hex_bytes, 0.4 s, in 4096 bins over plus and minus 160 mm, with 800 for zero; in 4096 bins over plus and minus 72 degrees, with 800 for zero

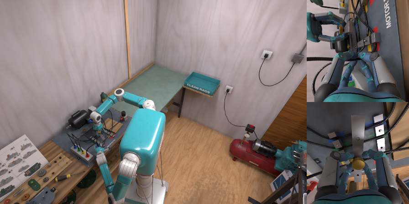R -447 1287 1036, 0 100 -1, 100 0 -10, 28, tips 0 -21 122, 21 0 122, 0 21 122, -21 0 122. L -434 1306 906, -40 34 86, 79 59 14, 9, tips 0 11 123, 10 0 122, 0 -11 122, -12 0 123. Base. Camera 2226, 2 65 76, 100 -4 0

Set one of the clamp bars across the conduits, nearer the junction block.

5EC76E898806801656E3F800800800800800800800800800800800800800800800800800800FFF800800800800800800800800800800800800800800800
